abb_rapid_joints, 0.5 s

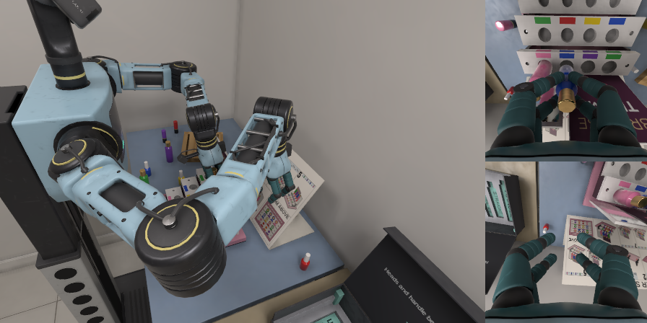R joints 111 68 -97 115 97 -90 -54, 452 -271 309, 15 3 -99, -20 98 0, 30, tips 19 -23 131, 19 23 131, -19 23 131, -19 -23 131. L joints 87 4 -89 103 76 -93 9, 367 -80 213, 18 0 -98, 0 100 0, 4, tips 19 10 129, 19 -10 129, -19 -9 129, -19 10 129. Torso joints 812. Base. Camera 169 -678 767, 34 71 -61, 92 -38 7
T_ROB_R: MoveAbsJ [110.8,68.0,-97.4,115.2,96.9,-90.2,-54.1], vmax, fine, tool0;
T_ROB_R: g_MoveTo 30.1;
T_ROB_R: Set_thumb [18.6,-22.9,131.3];
T_ROB_R: Set_index [18.6,23.4,131.1];
T_ROB_R: Set_middle [-18.6,23.4,131.2];
T_ROB_R: Set_ring [-18.6,-23.1,131.1];
T_ROB_L: MoveAbsJ [86.6,4.0,-89.2,103.4,76.2,-92.7,9.1], vmax, fine, tool0;
T_ROB_L: g_MoveTo 4.1;
T_ROB_L: Set_thumb [19.1,10.3,129.4];
T_ROB_L: Set_index [18.6,-9.9,129.4];
T_ROB_L: Set_middle [-18.6,-9.4,129.3];
T_ROB_L: Set_ring [-18.6,10.3,129.5];
Set_torso [812.3];
Set_base [0.0,0.0,0.0];

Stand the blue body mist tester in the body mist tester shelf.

T_ROB_R: Set_thumb [18.8,-22.7,131.2];
T_ROB_R: Set_index [18.6,23.5,130.9];
T_ROB_R: Set_ring [-18.6,-23.1,131.0];
T_ROB_L: MoveAbsJ [86.1,3.7,-90.2,103.5,75.4,-92.5,9.6], vmax, fine, tool0;
T_ROB_L: g_MoveTo 0.0;
T_ROB_L: Set_thumb [18.1,3.9,126.6];
T_ROB_L: Set_index [18.6,1.0,124.4];
T_ROB_L: Set_middle [-18.6,1.4,124.5];
T_ROB_L: Set_ring [-18.6,-0.5,124.6];
